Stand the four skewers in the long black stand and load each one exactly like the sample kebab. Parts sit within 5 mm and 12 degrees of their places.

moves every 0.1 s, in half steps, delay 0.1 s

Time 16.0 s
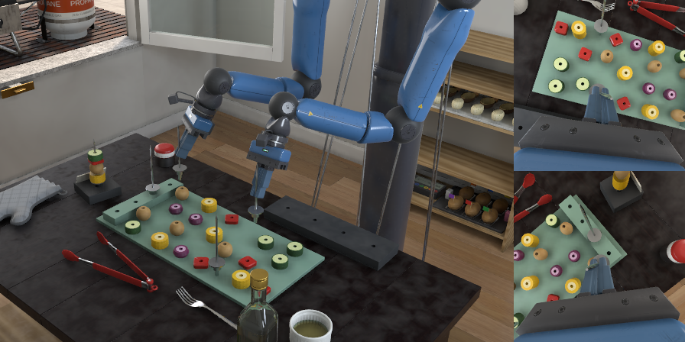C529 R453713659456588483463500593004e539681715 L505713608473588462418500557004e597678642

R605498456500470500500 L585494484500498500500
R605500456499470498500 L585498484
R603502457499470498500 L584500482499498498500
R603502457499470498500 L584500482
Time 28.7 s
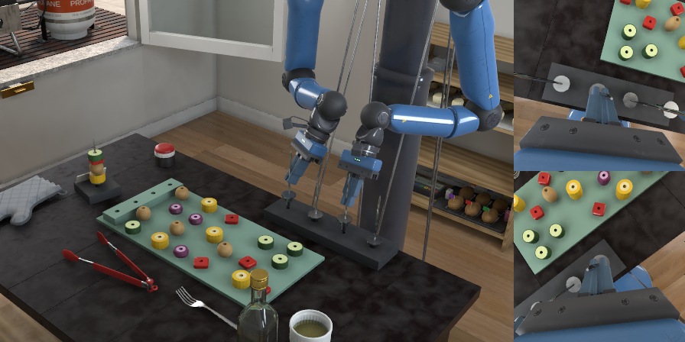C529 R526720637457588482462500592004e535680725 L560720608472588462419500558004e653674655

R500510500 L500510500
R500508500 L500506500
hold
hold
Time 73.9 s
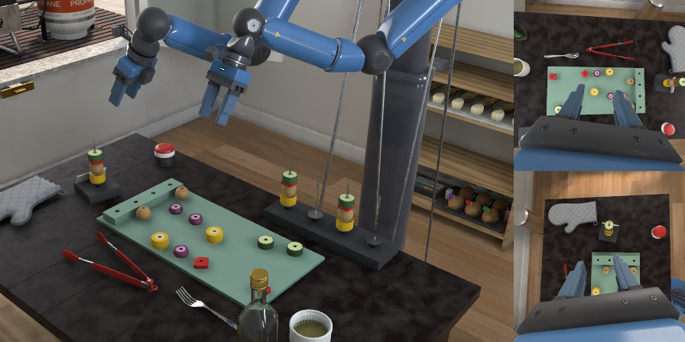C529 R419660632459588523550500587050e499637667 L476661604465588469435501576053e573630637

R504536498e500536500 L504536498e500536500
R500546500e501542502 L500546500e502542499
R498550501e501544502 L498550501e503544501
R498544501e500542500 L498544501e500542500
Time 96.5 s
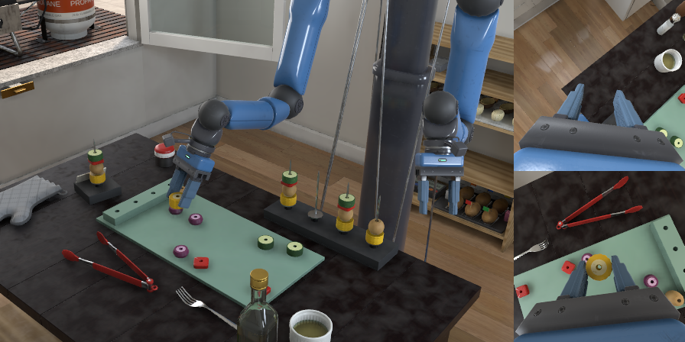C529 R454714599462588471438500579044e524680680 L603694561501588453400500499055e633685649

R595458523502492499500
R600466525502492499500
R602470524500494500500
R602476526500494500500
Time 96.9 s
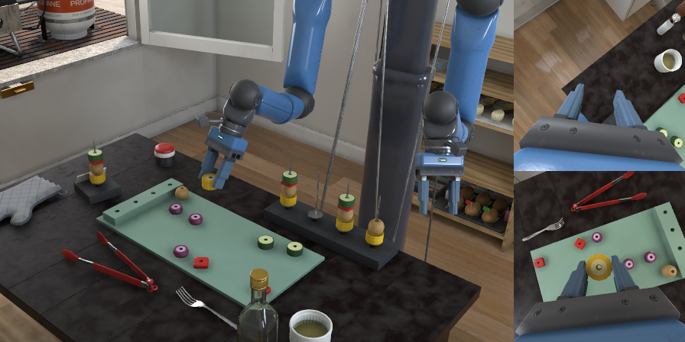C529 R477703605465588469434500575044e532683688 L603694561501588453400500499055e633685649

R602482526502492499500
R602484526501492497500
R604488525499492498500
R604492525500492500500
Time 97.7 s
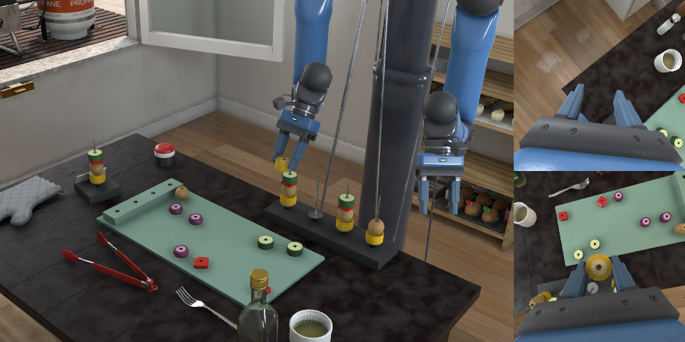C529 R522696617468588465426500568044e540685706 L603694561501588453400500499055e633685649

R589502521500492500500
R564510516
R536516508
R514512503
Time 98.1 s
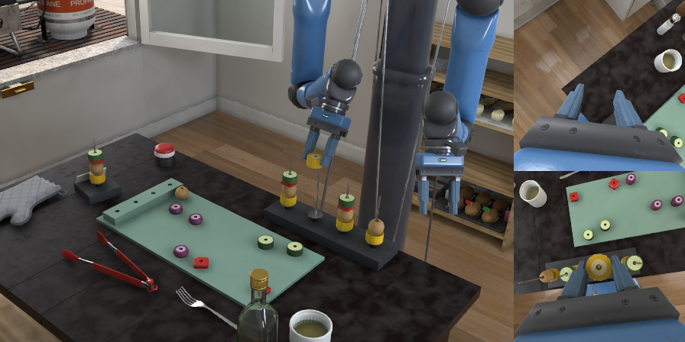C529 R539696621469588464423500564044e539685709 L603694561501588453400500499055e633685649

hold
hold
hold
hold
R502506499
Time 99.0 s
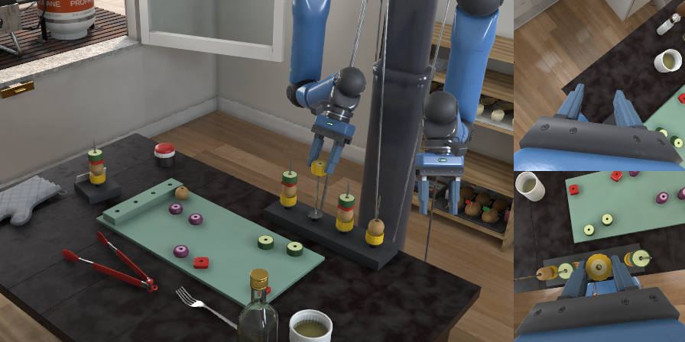C529 R543703622470588464423500564044e538684711 L603694561501588453400500499055e633685649

R501572502
R501578502
R500580500499498498500
R500580500
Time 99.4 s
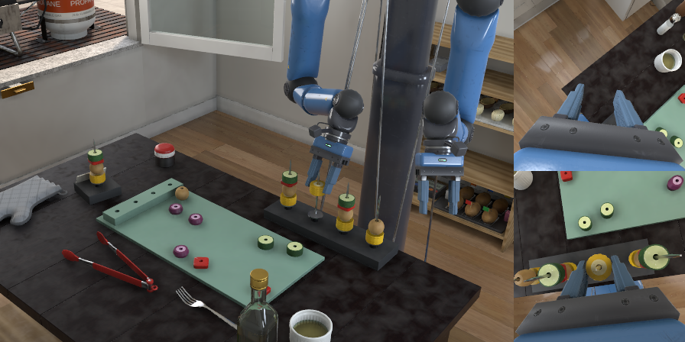C529 R543719622470588464423500564044e536684716 L603694561501588453400500499055e633685649

R501576502
R501554502
R501528502500500500511
R500510500
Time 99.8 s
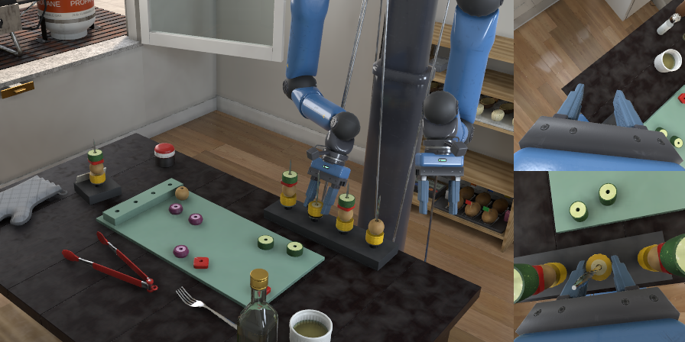C529 R543733622470588464423500564044e535683719 L603694561501588453400500499055e633685649

hold
hold
hold
R500500500
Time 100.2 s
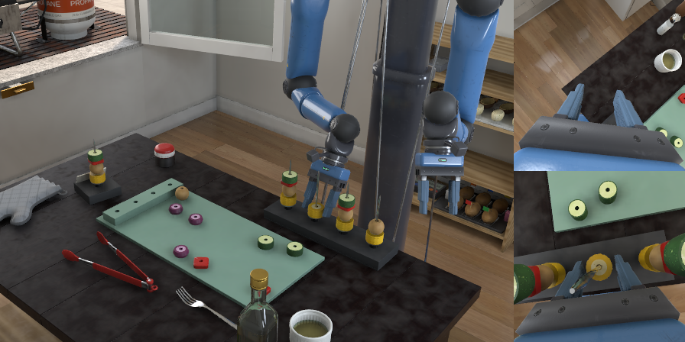C529 R543734622470588464423500564055e535683719 L603694561501588453400500499055e633685649

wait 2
R500470500500500500495 L480508498500504500492
R500438500 L457516497500510500500
R500416500 L441520495500514500500
R500404500 L430524493500514500500
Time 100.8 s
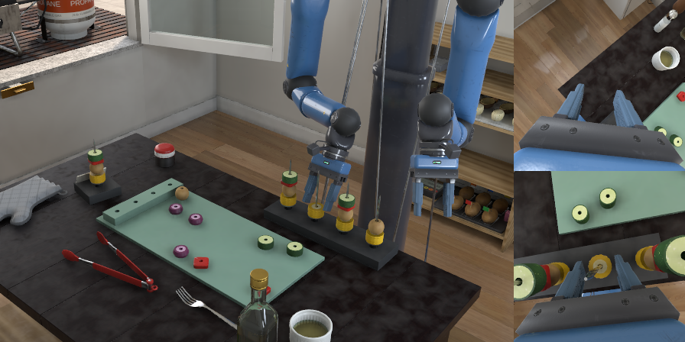C529 R543727622470588464423500564055e535683718 L599696560499588453400500503055e633685648

R496398500500506500500 L425526493498514501500
R486402504501512502500 L425526493501516502500
R460416513501520502500 L427526492501516502500
R431434523500528500500 L427528492500516500500
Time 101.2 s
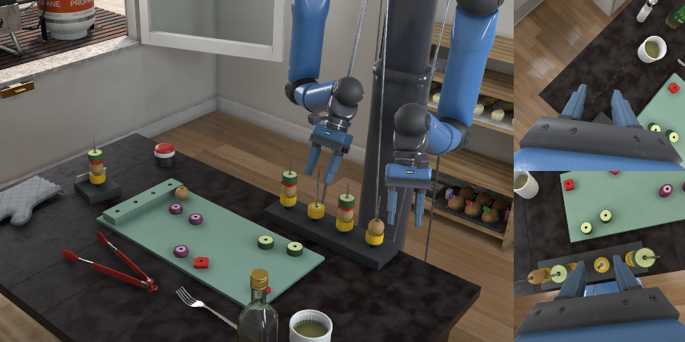C529 R541706622469588465426500567050e537684713 L583702559494588454401501514047e629684644

R412456529500532500500 L426526495500516500500
R403474533501536502500 L426524495499516503500
R401488533501536502500 L426526495499516503500
R401494533501536502500 L425526493500516500500
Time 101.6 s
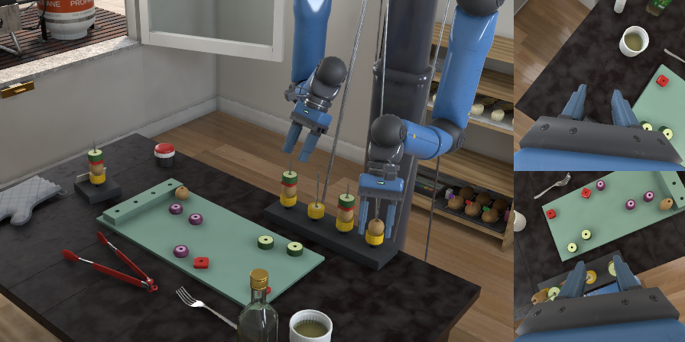C529 R524695628462588473443500582050e539684712 L567708557488588455403500525047e624684639

R399500534501536502500 L427526492500516500500
R399504534501536502500 L427526492501516502500
R402508535501536502500 L426526495501516502500
R402512535500538500500 L426526495500514500500
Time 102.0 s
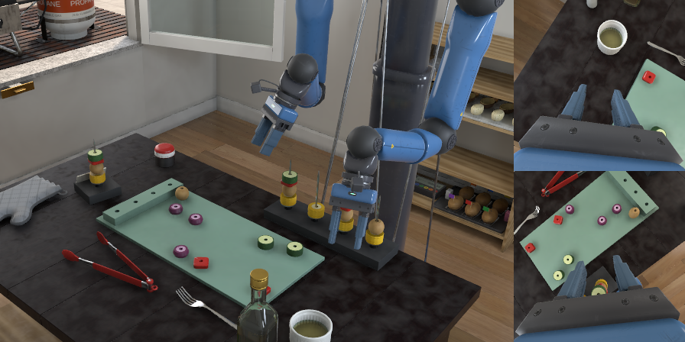C529 R502694635456589484466500594050e542684711 L550714555483588456407500537047e617682634

R402516535500538500500 L428526494500514500500
R401520533501536502500 L428526494500516500500
R404528535501536502500 L428526494501516502500
R406534534501536502500 L426526495501516502500
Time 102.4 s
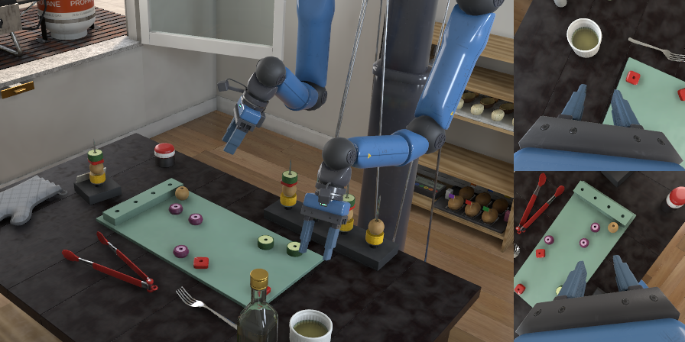C529 R481698643454589497493500600050e542685706 L534720554479589459412501547047e608678628

R409544532501534502500 L426524495498516501500
R415554530501534502500 L428524494498516501500
R427568527501532502500 L432524494500514500500
R440578523501528502500 L441522495501512502500
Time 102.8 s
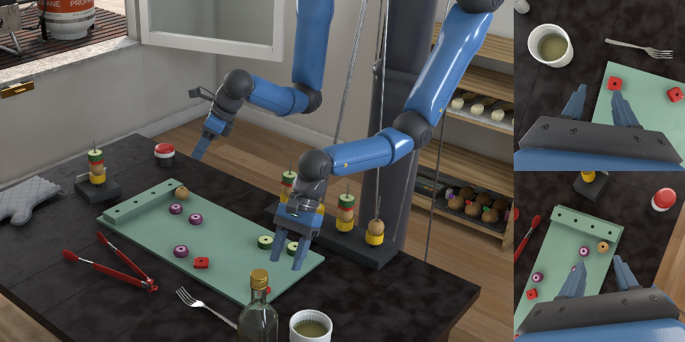C529 R462707650455589509520500598050e537685700 L517726552473588461418501558047e597672623

R457584516499524503500 L455514495501510502500
R472582512499520503500 L471508499500506500500
R488566507501516502500 L487502499
R497542503500510500500
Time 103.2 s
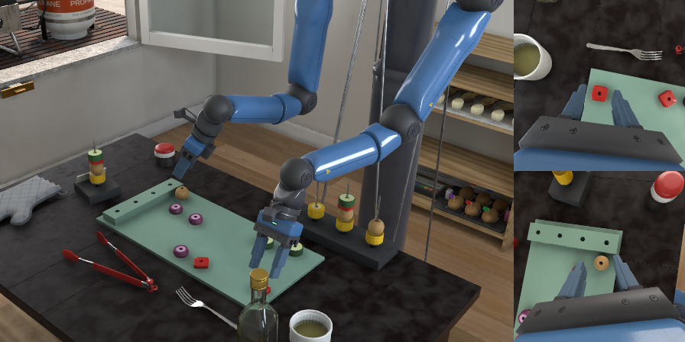C529 R451724654457588518538500593050e534684698 L507730551471588464423500563047e589666618

R500520500 L500498500
hold
hold
hold
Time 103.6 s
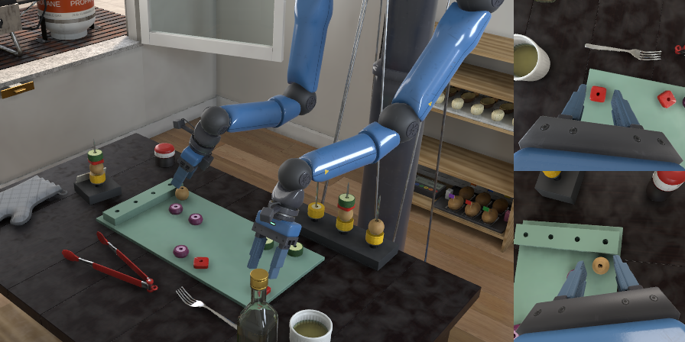C529 R451730654457588520542500591050e534684697 L507730551471588464423500563047e588666618

R500514500500500500496 L500514500500502500496
R500530500 L498528501
R500544500 L499542503
R499550498 L501550502
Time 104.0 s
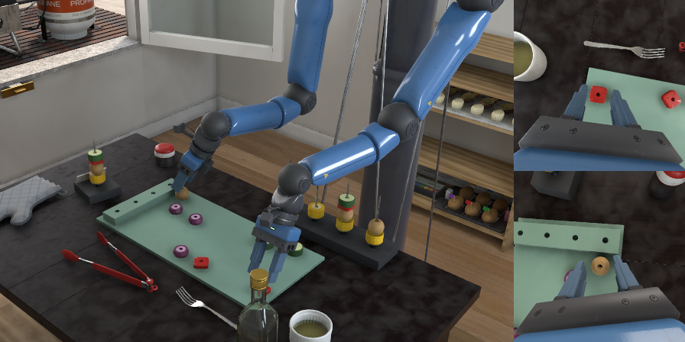C529 R451735654457588520542500591050e534684697 L506734551470588464423500564043e588665617

R500542500 L501544502
R500526500500500500497 L500526500
R500512500 L500512500
L502502499500500500497
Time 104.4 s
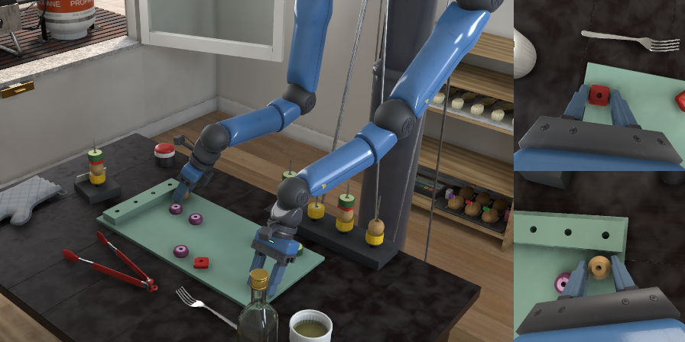C529 R451743654458588520542499591043e534684697 L506743552470588464423500564043e585663616

hold
R501498502498500501496 L501498502500500500496
L500500500500500500496
R500500500500500500496 L500500500
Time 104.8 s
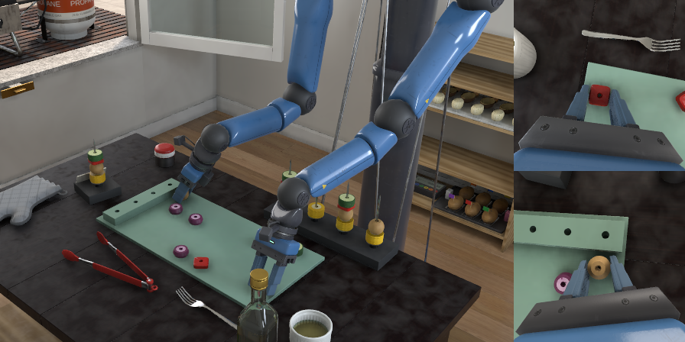C529 R451743654457588519542500591039e534684697 L506743551470588464423500564036e585663616

L500500500500500500496
hold
L500500500500500500496
R500500500500500500496
L500500500500500500506
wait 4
L500502500
hold
hold
R502472499500496500500 L502476499
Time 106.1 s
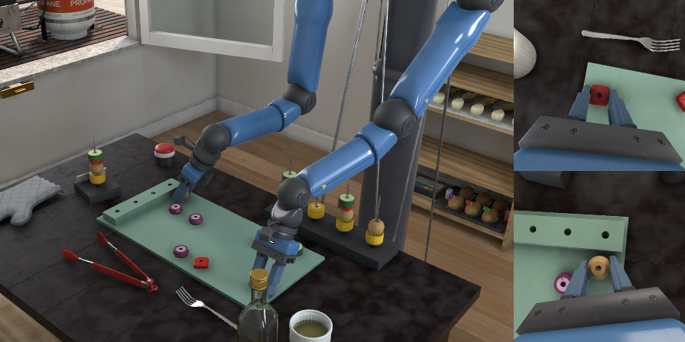C529 R451743654457588520542500591037e534684697 L506743551470588464423500564034e585662615

R504440498500492500500 L503450501500498500500
R513418495500486500500 L506426504
R524406490500480500500 L515414509
R539408485500474500500 L526414515
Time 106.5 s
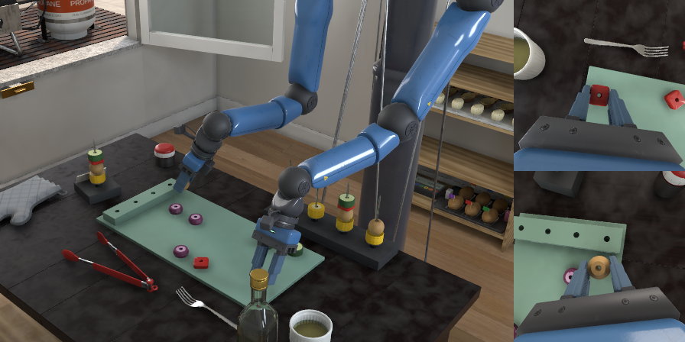C529 R451734653457588518538500593037e535685699 L507735551471588464423500563034e589666618

R553416482502472499500 L535420520500498500500
R564426477502470499500 L543428525
R573436473500468500500 L552434530
R583446469500468500500 L561442535500498500500
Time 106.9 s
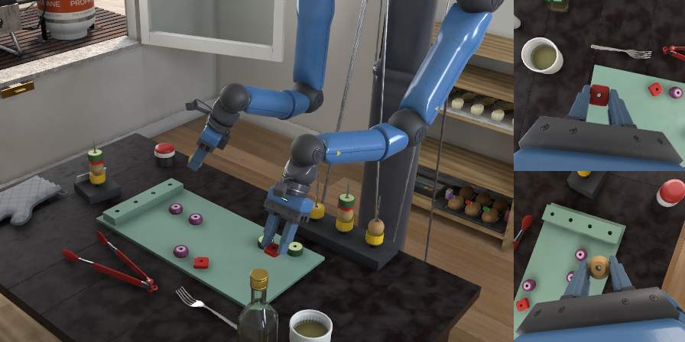C529 R463713649454588508516500599037e540685703 L514715556470588463422500563034e596672623

R589456469500466500500 L566450537
R592464467500464500500 L571460539
R594470466499464498500 L575466542501498497500
R594476466501464497500 L575474542
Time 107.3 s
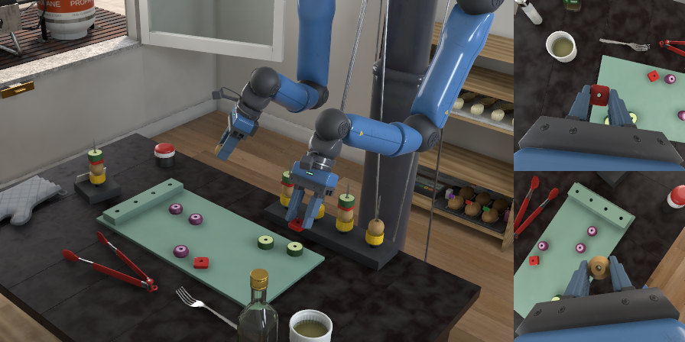C529 R482702643453588495490500600037e544685709 L528704564470588463422500562034e607678630

R594482466499464498500 L575478544500498500500
R594486466499466498500 L577482543500496500500
R596488465500466500500 L580486544
R596492465500464500500 L580490544
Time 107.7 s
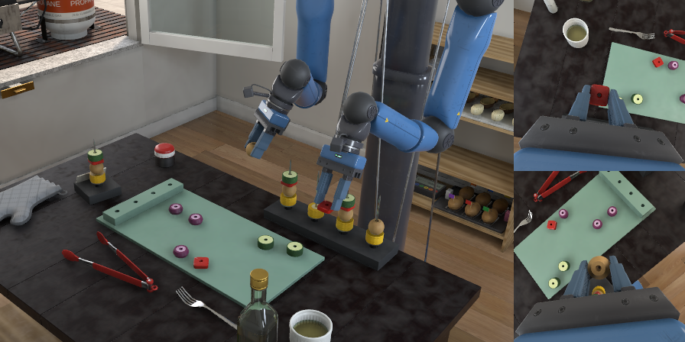C529 R502698635456588483464500593037e543684714 L545698574471588462420500561034e619683639

R596494465499464498500 L578492545500498500500
R599496467499464498500 L578496545
R599498467501464497500 L578498545502498499500
R593500469502466499500 L575498542
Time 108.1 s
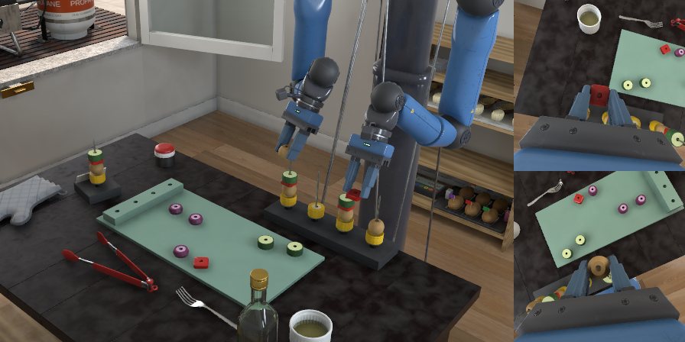C529 R524696628462588472441500581037e539684714 L562696584472588462420500560034e633685649

R583502471500470500500 L566502537499498498500
R559510479499478498500 L544510527
R533516486499486498500 L523514514
R513512495 L509510505
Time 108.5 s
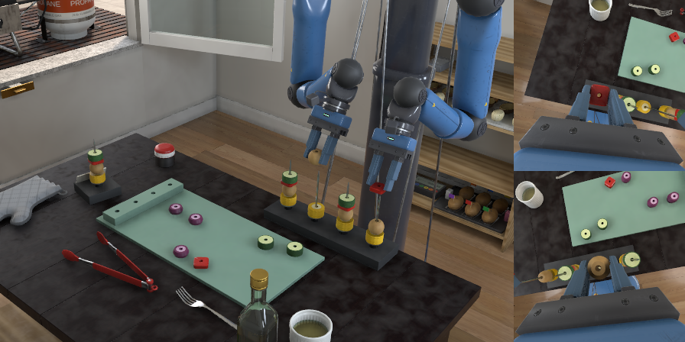C529 R541697623469588465425499566037e538685710 L576697592473588462419500559034e646683660

hold
hold
hold
R502500499
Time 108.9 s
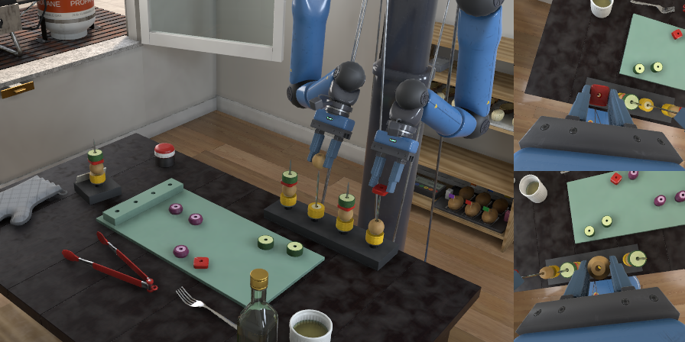C529 R542698622470588464423500564037e538685710 L577698593473588462419501559034e647683661

hold
hold
hold
R499506498 L499506503
R499514498 L499514503
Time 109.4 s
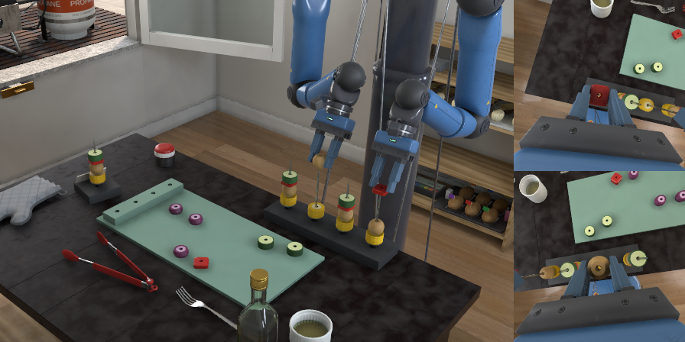C529 R543698622470588464423500564037e538685710 L577698593473588462419501559034e647683661

R500526500 L501526502
R500540500 L501538502
R498564501 L501548502
R498584501 L500552500
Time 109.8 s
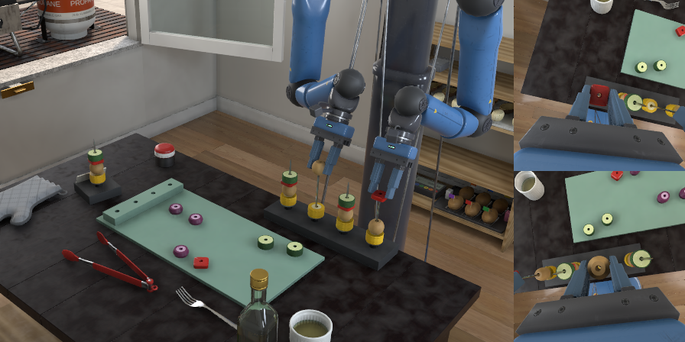C529 R542704622470588464423500564037e537684712 L577704593473588462419501559034e650682663

R501592502 L500554500
R503588501 L500552500
R500562500 L500540500
R500530500500500500512 L501524502501500502513
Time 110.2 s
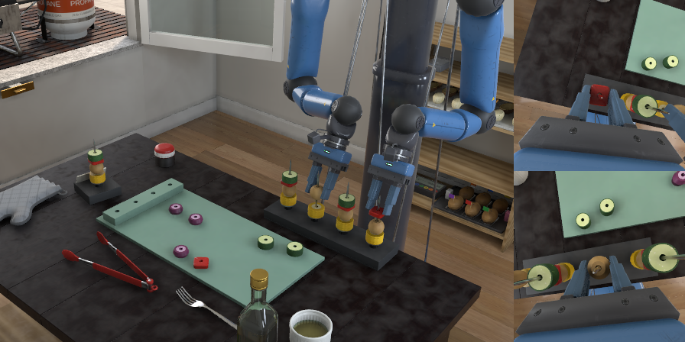C529 R542723622470588464423500564037e535683718 L577716593473588462419501559034e653681666

R501510502 L501510502
hold
R500500500
L499500498
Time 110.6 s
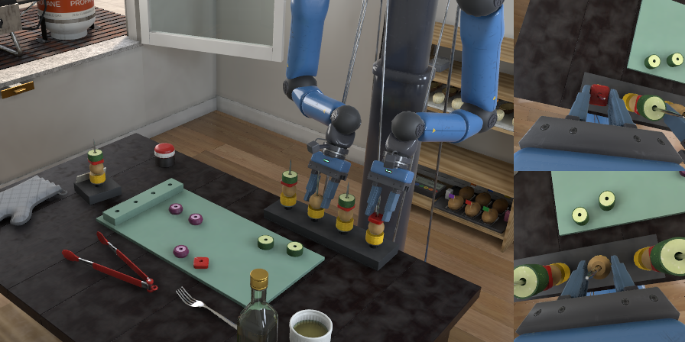C529 R542728622470588464423500564049e535683718 L577719593472588462419500559034e654681666

hold
R500494500 L500496500500500500506
R497470499 L500474500
R491446495500504500497 L500446500
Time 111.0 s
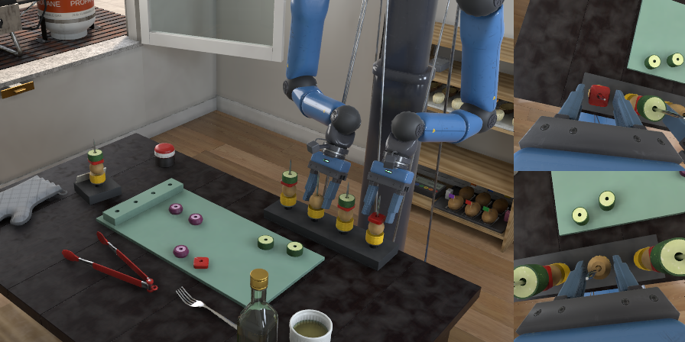C529 R542727622470588464423500564049e535683718 L577719593472588462419500559053e653681666

R467440479500514500500 L500424500
R438446461500522500500 L496414500
R420462449500528500500 L475420498
R412478446500528500500 L451436497
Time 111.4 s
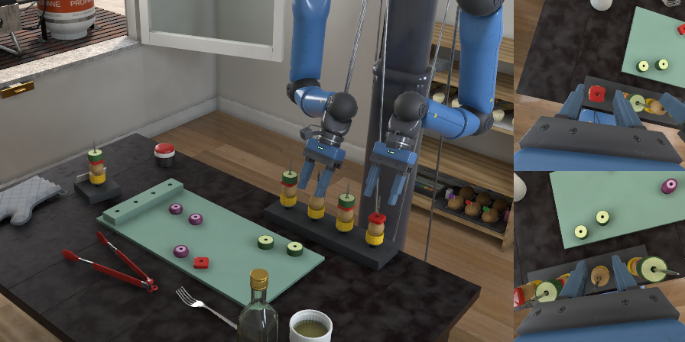C529 R535715617467588467429500571046e538684712 L577704593472588462419500559053e650682663

R409488445500528500500 L427464496
R409494445501530502500 L412490496499498498500
R409500445501530502500 L405506497
R409502445499528503500 L407516496
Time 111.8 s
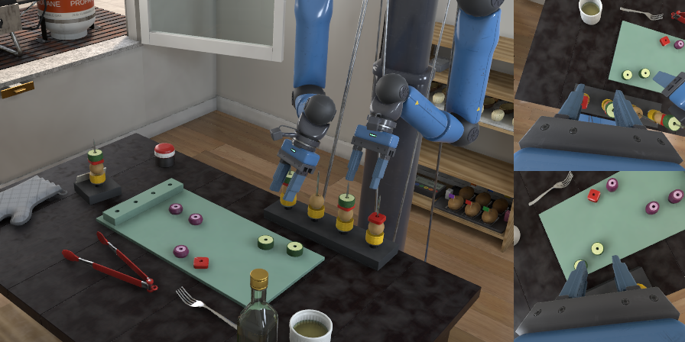C529 R518712607462589474444500583046e540685696 L565695593472588462419500558053e636685651

R411504444498528501500 L412526496
R414508446500530500500 L416536497501500502500
R412512446500530500500 L422550496
R414518445499528503500 L431564497
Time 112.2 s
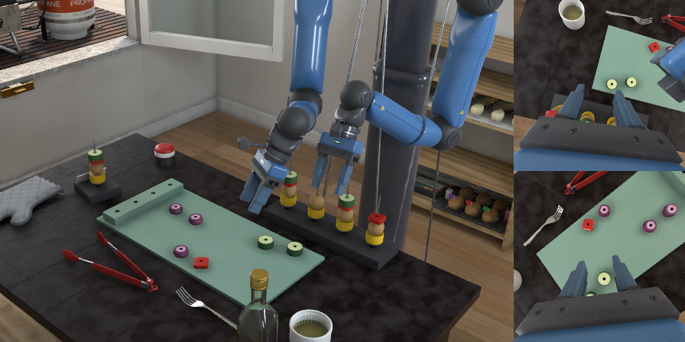C529 R496713593456589484466500594046e536681678 L542701592473588461418501558053e623684645

R416526447499528503500 L447574499
R420534449500526500500 L461582499
R433548459500524500500 L476584499501498502500
R450558469498520501500 L487578501
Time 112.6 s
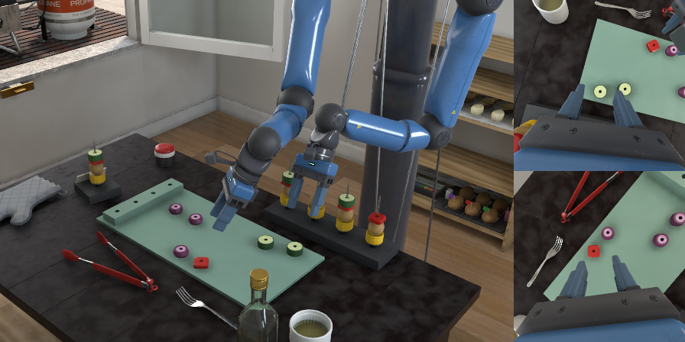C529 R477719582454589494487499599046e528674661 L530716591473588461418501558053e617683643

R472552481498514501500 L496560500
R490538491498508501500 L500538500
R499520498 L503518501
hold
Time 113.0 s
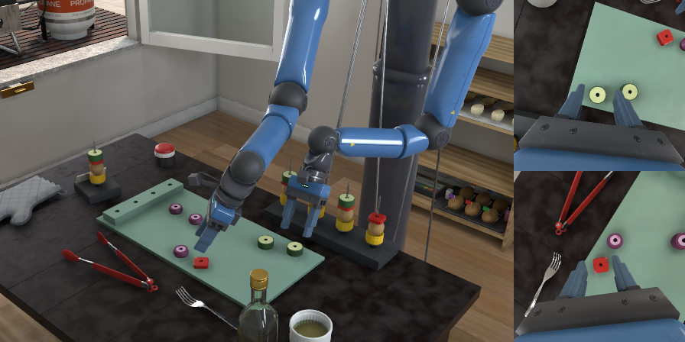C529 R470729577453588499498500600046e523667653 L527729591474588462418500557053e617683643

hold
L500500500
hold
hold
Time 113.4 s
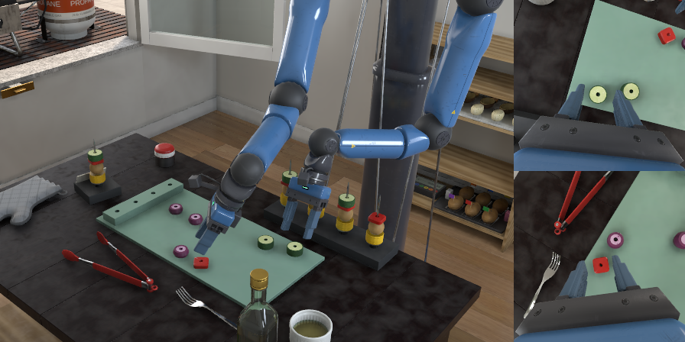C529 R470730577453588499498500600046e523667653 L528730591473588462418500557053e618683643

R500514500500500500496 L500512500500500500496
R499528498 L498528501
R499542498 L498542501
R500550500 L501548502
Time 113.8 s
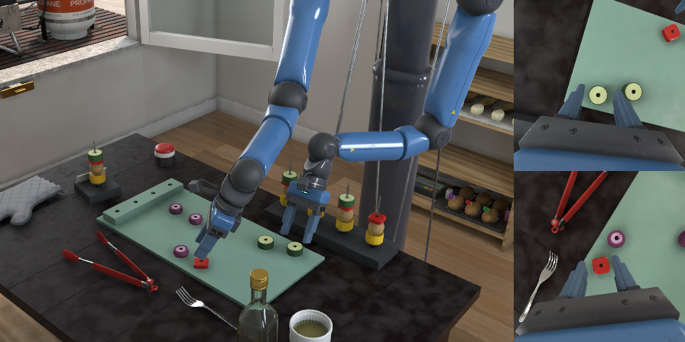C529 R470734577453588499498500600046e523667652 L527735591473588461418500557049e617683643

R500542500500500500500 L501540502500500500497
R500526500 L501526502
R501512502 L500512500
hold
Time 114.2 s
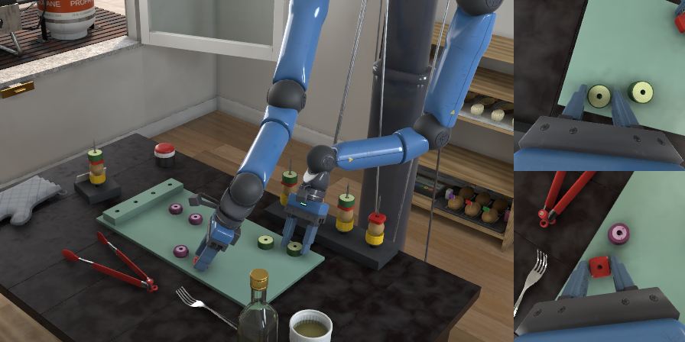C529 R469742577453588499498500600042e522664649 L527742591473588461418500557046e617683643

R500500500500500500497
R500498500500500500496 L500498500500500500496
hold
L500500500500500500496
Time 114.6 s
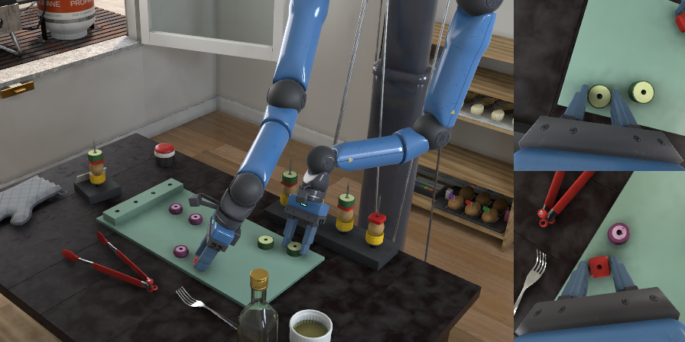C529 R470743577453588499498500600041e522664649 L528743591473588461418500557042e617683643

R500500500500500500496
L501500502500500500496
R500500500500500500496
L500500500500500500496
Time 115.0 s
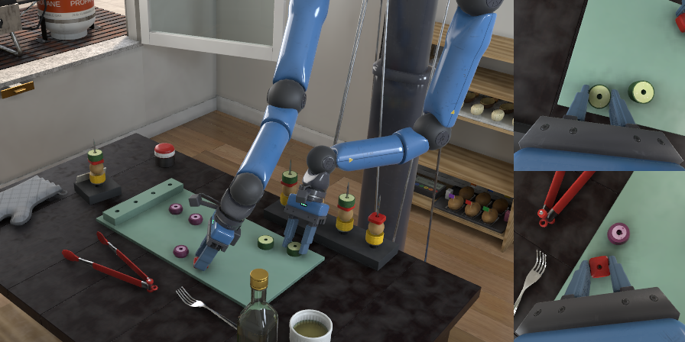C529 R470743577453588499498500600035e522664649 L528743591473588461418500557038e617683643

R500500500500500500496
L500498500500500500506
hold
L500500500
R500500500500500500506
hold
R500494500 L500496500
R502472499500498500500 L500476500
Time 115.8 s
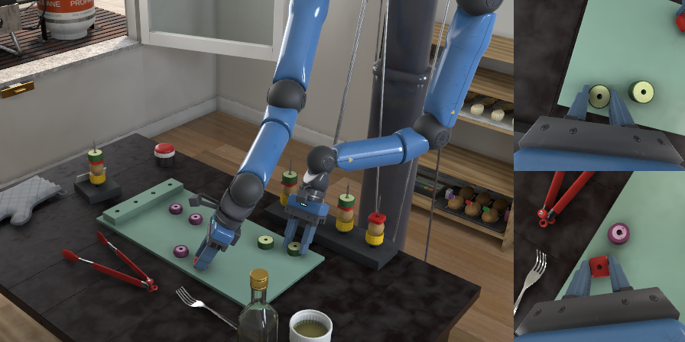C529 R470743577453588499498500600034e522664649 L528742591473588461418500557037e617683643

R503444501500494500500 L502454499
R511418506500490500500 L505434502
R521406513500486500500 L510422502
R533406521500482500500 L515418500
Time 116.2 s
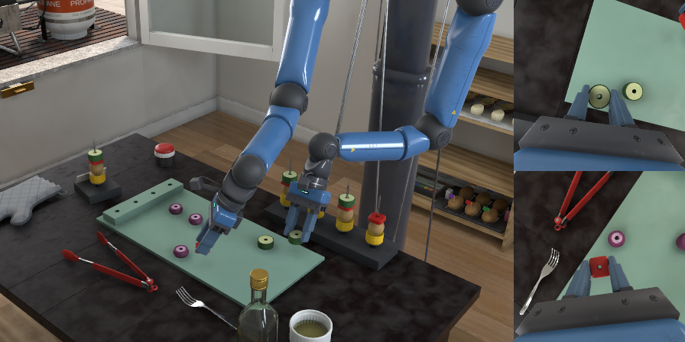C529 R471729577453588496492500600034e524669654 L528731591473588462418500557037e618683643

R545412529500480500500 L522420500
R556424535503478501500 L530424500
R565434540503478501500 L538428501
R572446546500478500500 L546436502
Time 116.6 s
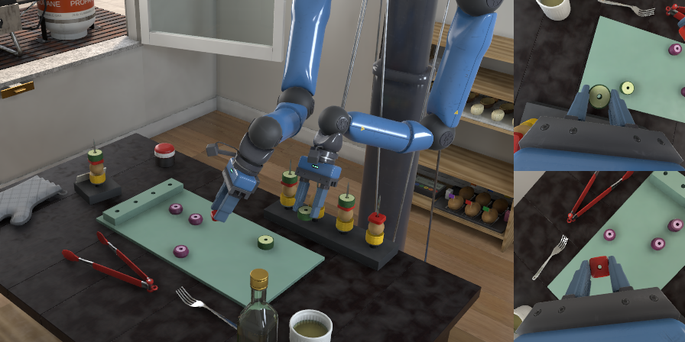C529 R482711584454588489477500597034e529675664 L534714591473588461418500557037e620684644

R579454549500476500500 L555442502
R583462552502474499500 L564450503
R586470553502474499500 L571458502
R586478553502474499500 L576468500499498498500
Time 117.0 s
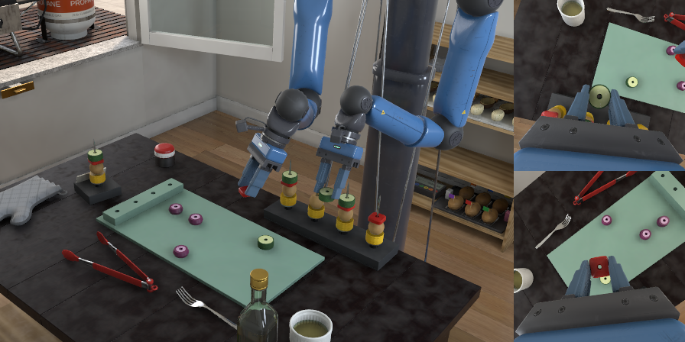C529 R499701595457588481459500591034e536681677 L547702592473588462418500557037e626684646

R586482553500474500500 L577476502
R588486554500474500500 L579482501500498500500
R589490556502474499500 L581488502
R589492556502472499500 L577494502
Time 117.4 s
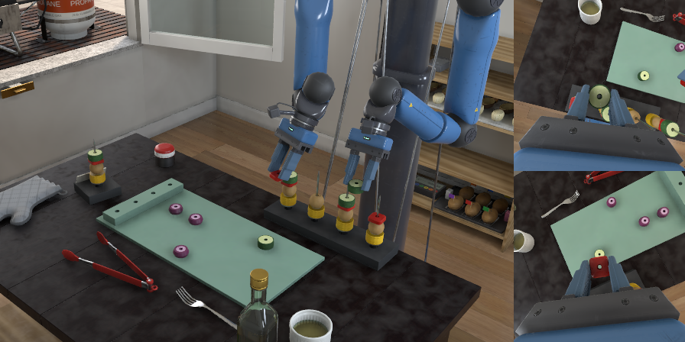C529 R518697607461588472442500581034e540684691 L564697592474588461417500556037e636685651

R589496556502472499500 L566500502
R585500551500474500500 L546508502
R575504544500478500500 L524514501
R553510532501484497500
